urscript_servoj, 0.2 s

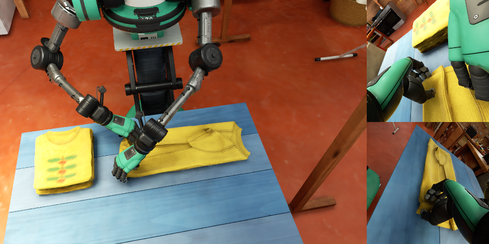R joints 16 41 -27 110 69 -68 -46, 407 -127 17, 0 5 -100, 26 97 5, 30, tips 16 27 123, 21 70 125, 4 73 125, -13 72 122, -27 73 110. L joints 62 -2 -64 49 71 -53 -39, 550 -141 18, 1 -3 -100, -26 96 -3, 32, tips 15 -25 123, 21 -71 125, 4 -73 125, -13 -71 122, -28 -73 109. Torso joints 253. Base. Camera 1113 -51 988, -60 12 -79, 18 98 1
servoj([0.2846, 0.7134, -0.4633, 1.9117, 1.2036, -1.1902, -0.8015]) # right
rq_move(176) # right
set_thumb([0.016, 0.027, 0.123]) # right
set_index([0.021, 0.070, 0.125]) # right
set_middle([0.004, 0.073, 0.125]) # right
set_ring([-0.013, 0.072, 0.122]) # right
set_little([-0.027, 0.073, 0.110]) # right
servoj([1.0877, -0.0389, -1.1252, 0.8507, 1.2317, -0.9171, -0.6737]) # left
rq_move(170) # left
set_thumb([0.015, -0.025, 0.123]) # left
set_index([0.021, -0.071, 0.125]) # left
set_middle([0.004, -0.073, 0.125]) # left
set_ring([-0.013, -0.071, 0.122]) # left
set_little([-0.028, -0.073, 0.109]) # left
set_torso([0.253])
set_base([0.000, 0.000, 0.0000])

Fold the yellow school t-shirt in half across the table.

servoj([0.2878, 0.7079, -0.4667, 1.9073, 1.2006, -1.1896, -0.8007]) # right
rq_move(230) # right
set_thumb([0.017, 0.041, 0.120]) # right
set_index([0.021, 0.061, 0.123]) # right
set_middle([0.004, 0.067, 0.124]) # right
set_ring([-0.013, 0.067, 0.122]) # right
set_little([-0.027, 0.069, 0.110]) # right
servoj([1.0829, -0.0203, -1.1310, 0.8715, 1.2367, -0.9167, -0.6695]) # left
rq_move(229) # left
set_thumb([0.017, -0.041, 0.119]) # left
set_index([0.021, -0.062, 0.123]) # left
set_middle([0.004, -0.067, 0.124]) # left
set_ring([-0.013, -0.067, 0.122]) # left
set_little([-0.028, -0.069, 0.109]) # left
set_base([0.000, 0.000, -0.0001])
